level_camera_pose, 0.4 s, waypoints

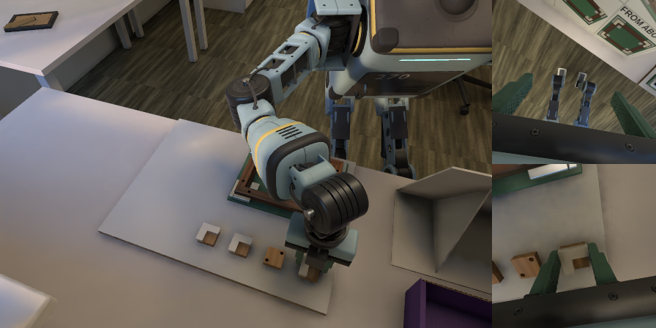R 117 591 245, 0 100 0, 94 0 -34, 39. L 522 372 457, 0 100 0, -100 0 0, 110. Base. Camera 628, -1 77 64, 100 2 0
R529648311500600500594500466039 L630593364500600500400500500110 B500500500

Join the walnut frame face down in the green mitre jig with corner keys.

R529646311500600500594500466029 L631593364
